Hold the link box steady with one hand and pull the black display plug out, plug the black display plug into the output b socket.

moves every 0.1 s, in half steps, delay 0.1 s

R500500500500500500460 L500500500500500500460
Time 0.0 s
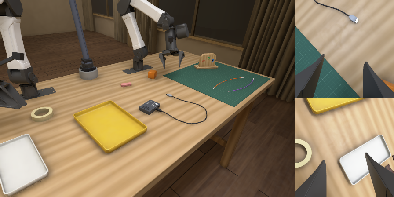C531 R409584370553584487541461418075 L538586474514585449405526517075

R516496507496492500460 L496494490504510496460
R543492518490478498460 L493484476508524492466
R576488535482460495460 L490474458513542487500
R604486551474446491474 L485466439519558483500
R619490561472440489500 L481466427521568479500
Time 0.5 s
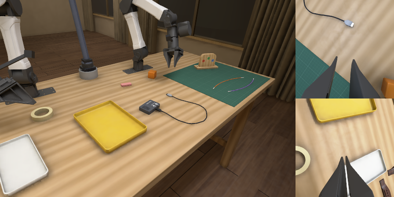C531 R422582376558581492558452434000 L535582466508588453415531543028

R627494564475438487500 L479472421523572477500
R627500564477440487500 L477482421523572477500
R629508562479442485500 L474490417521572477500
R629510562479444483500 L472500411521572475500
R625512564479448481500 L474510407521572475500
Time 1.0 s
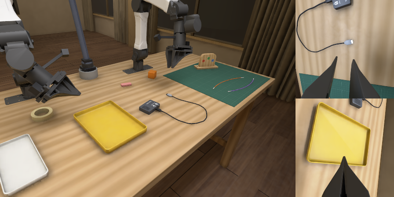C531 R450583389567574507573436476000 L531577448503593464458533584028

R625516564479452479500 L476522405521572475500
R627522564481456477500 L480534409521572475500
R627530562483458477500 L480546413523572475500
R624538558483460475500 L480554415523570473500
R614542551483464475500 L479562423523566475500
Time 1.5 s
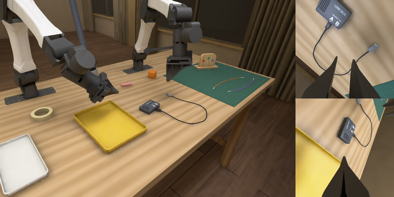C531 R481588404574564522562423515000 L526584424507597478521520596028

R598546546485470475500 L481568437521560477500
R574540539487476479500 L484562455519548483500
R551532528491484486500 L489550473515534489500
R531520517494490490500 L493532488510520492500
hold
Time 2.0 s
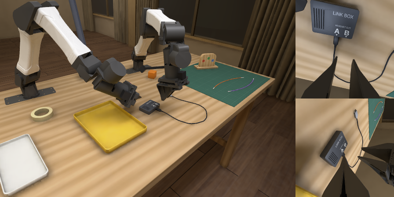C531 R501597413578554531543417535000 L522598411516598486561501580028

L500506500
hold
hold
R514506505 L494508500502500500500
R526514509500498500500 L488514493500498500500
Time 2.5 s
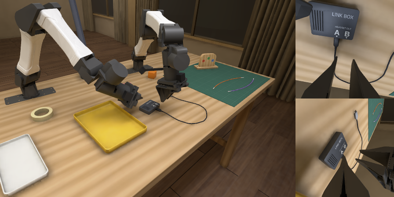C531 R501598413579553531542417535000 L522598411516598486561501579028

R534524510500498502500 L484524489500496500500
R532532507500498502500 L481532487500494500500
R524534503500498504500 L482536489500494500500
R516530503 L486538491500494498500
R508526500500500504500 L492536496
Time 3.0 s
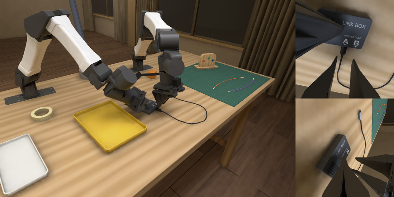C531 R508604415577555533543417536000 L518604408517598486558502582028

R500526502500500506500 L496534498500498500500
R486546501497502514500 L496528500
R466578500497504526500 L492522500
R458592500499504530500 L498514500
R458592502499504532500
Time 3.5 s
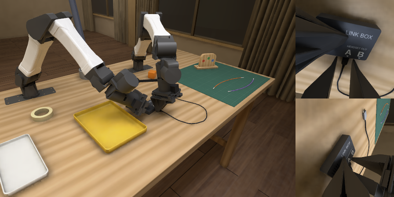C531 R508607414576556532545418536000 L517608408517598486557502582028

hold
hold
L498506500500500502500
L496506502498500504500
L494506502498500504500
hold
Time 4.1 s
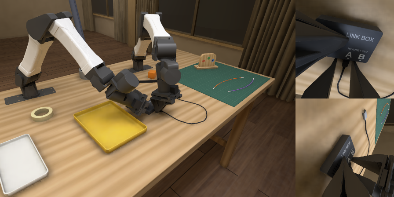C531 R508607414576557533545419536000 L517609408516598485557504582028

hold
L498504502502500502472
L500508504
L500508504
L500508504502500500500
hold
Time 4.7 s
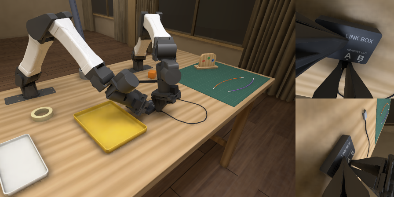C531 R508607414576557533545419536000 L517610408515598485557503582010

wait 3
R412652506496508556500 L500504502502502500500
R365710512494510582500 L502500496500502498500
R307756519493508608500 L525492481492498492500
R256792529494506630500 L552484460481494483500
R228798548500500640500 L583468432467490471500
R205800569507496650500 L620450403454482456500
R190794582513492655500 L651430383442476445500
R194780586515490651500 L661416381438476443500
R259752551504500624500 L551458486487494485500
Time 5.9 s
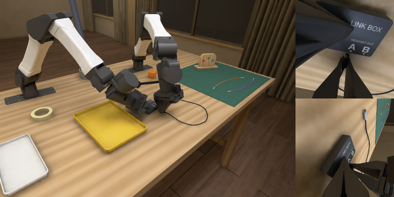C531 R506610416573560533549420536000 L530604397533590470553509585010

R337714513494508592500 L424518591539514526500
R396664503493508564500 L405548602546518536500
R440612501496506542500 L451544556527512525500
R444606502496506540500 L487524513507506512500
R444608504496506540500 L492512504502504506500
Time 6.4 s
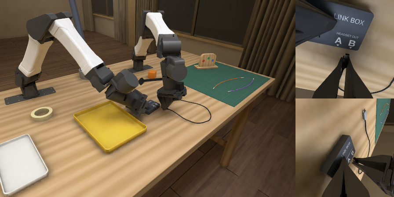C531 R508607414576557532546418536000 L523609409518597485557502582010

L496508504
L498508506502500502500
hold
hold
R472546503499504520500 L498498504498502502500
R496494504500500504500 L498494504496502502500
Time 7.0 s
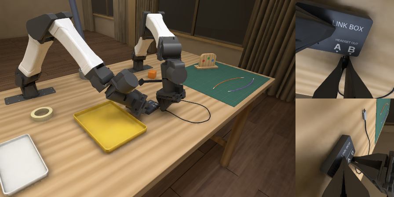C531 R508607414576556532545418536000 L522609410516598485558503581010

R505482512500500502500
R511480517 L498494502
R519484521
R523492523
R513510513
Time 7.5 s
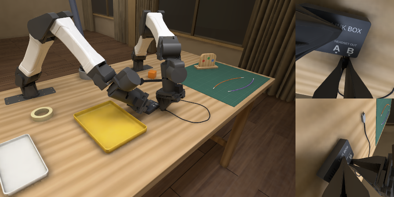C531 R509605418575557533546419535000 L522609410516597484558504581010

R498534500500502506500
R476570499499504520500 L496494500
R458592502499504530500 L492494500
R454598498499506532500 L492494502498500500500
R456596504499504532500 L492494502
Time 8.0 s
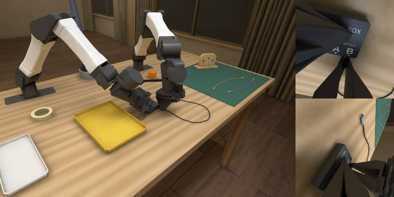C531 R511607418575558532547419536000 L521609410516597484559504581010

R454596498
hold
hold
R412656492491510558500 L479500515508502506500
R369712480486514581500 L465506530517504513500
R327758470479518601500 L446508550527506521500
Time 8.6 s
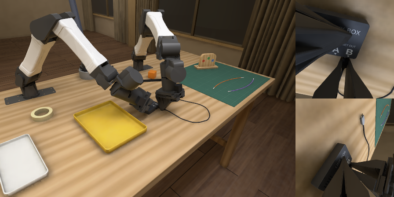C531 R510608418575558532548420536000 L520610411515598485559503581010

R294794457471520615500 L421506573537508530500
R288808441463526618500 L387504607550510542500
R293810423457532616500 L358500640564510555500
R302810409453534614500 L339496659571510559500
R312798400449536608500 L328492675577510564500
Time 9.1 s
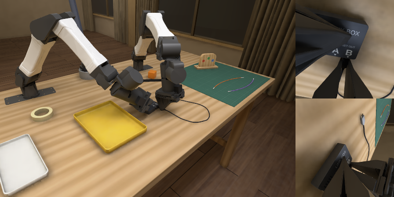C531 R510610418574560531550421536000 L519610412513598488559502581010

R310800399449538610500 L330494675577512562500
L334496673577516560500
L336494669
R312794408453534608500 L343494659575516559500
R335760437466526597500 L387500611552512542500
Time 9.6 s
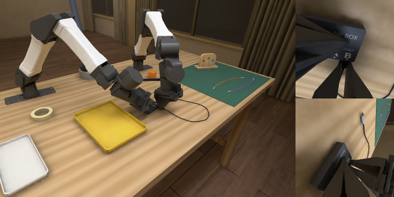C531 R510609418575559530549421536000 L518610413513598487559502581010

R361720470480518583500 L439502555527506521500
R384686497493508572500 L490496506504500502500
R407646516503502558500 L527488471487496487500
R431616511502502546500 L519492477488498493500
R450596498500504536500 L502496490496500500500
R454594496498506534500 L496498492498502502500
R454594502 L500496494
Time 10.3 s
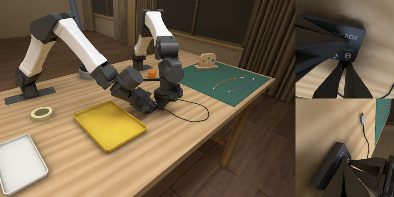C531 R511607418576557531546419536000 L519610412516598486559502581010

hold
hold
R470546495499502518500 L498498496498500500518
R482502493500500504500 L496496498500500500500
R472486493500500502500 L498488494
R458474488498500502500 L498474490
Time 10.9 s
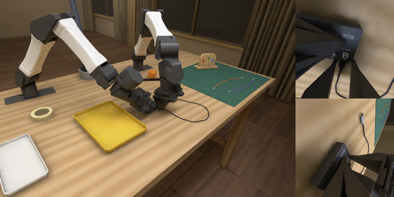C531 R510606418576556532546418535000 L520609413517598488558500581028

R451460486 L498456492
R449446486 L500440496
R444446490 L506436500
R442454491 L512436505
R448468496 L516450509
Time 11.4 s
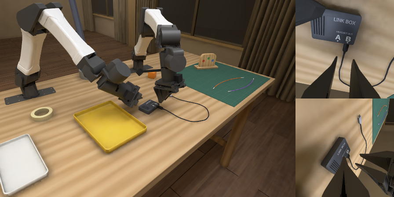C531 R499598415576557531546419536000 L521598412516598486559502581028

R462480498 L511466513
R478490501 L506484510
L502496504
hold
L500500500
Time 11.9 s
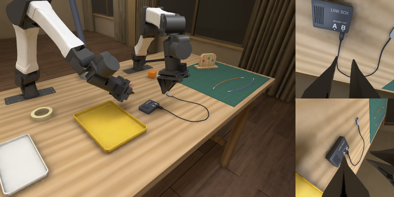C531 R492594415576557531547419536000 L523590414516598486559502581028

hold
hold
hold
hold
hold
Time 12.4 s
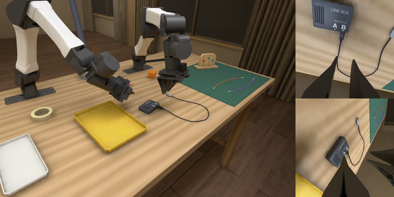C531 R492594415576558531547419536000 L523589413516598486558502581028

hold
hold
hold
hold
hold
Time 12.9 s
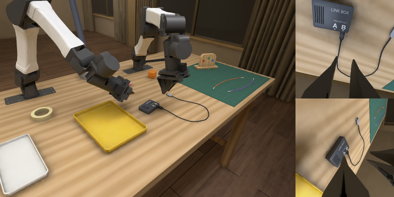C531 R492594415576558531547419536000 L523589413516598486558502581028

done
